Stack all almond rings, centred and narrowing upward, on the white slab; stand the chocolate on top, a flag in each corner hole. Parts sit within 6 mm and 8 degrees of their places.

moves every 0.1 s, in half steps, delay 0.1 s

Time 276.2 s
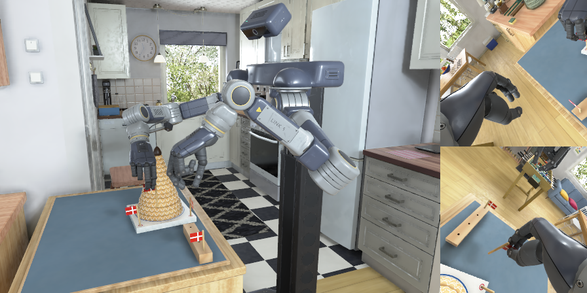C513 R446584490500600500536500407000t515542624i524552625m505553625r490542557l479541552e452542588 L485563429500600500599500513017t515469625i524437625m506437626r490460566l479461559e573557435

R433478575500498500500
R435490580500498500500
R441502584500496500500
R445510588e500506544
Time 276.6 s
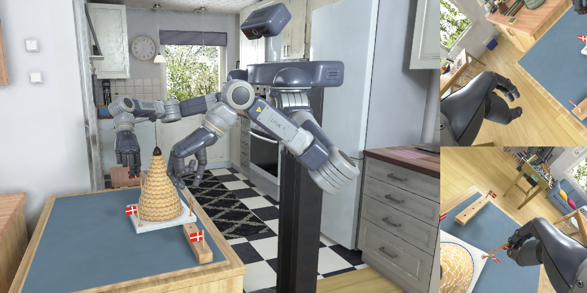C513 R430580506500600499538499407000t515542624i524552625m505553625r490542556l478541551e450540598 L485563429500600500599500513017t515469625i524437625m506437626r490460566l479461559e573557435

R449522588502498500500e504506546
R455534586e506514540
R463552581500498500500e509526534
R469564573500498500500e511528530
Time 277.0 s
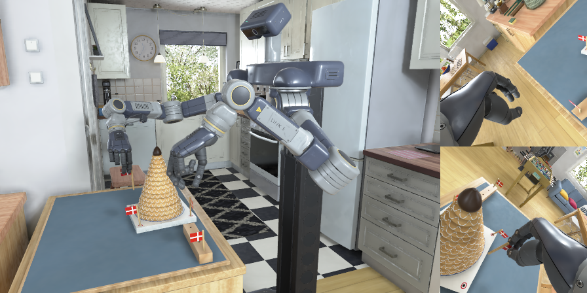C513 R419584525500600500539500408000t515542624i524552625m505553625r490542556l478541551e451543609 L485563429500600500599500513017t515469625i524437625m506437626r490460566l479461559e573557435

R475564565
R480556557502498500500
R488540544
R495524526
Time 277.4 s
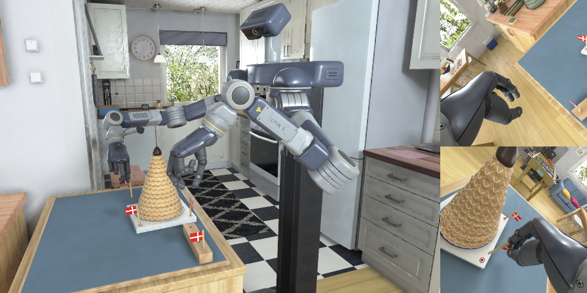C513 R413598540500600500541500409000t515542624i524552625m505553625r490542556l478541551e454549615 L485563429500600500599500513017t515469625i524437625m506437626r490460566l479461559e573557435

R498510512
hold
R502498502
hold
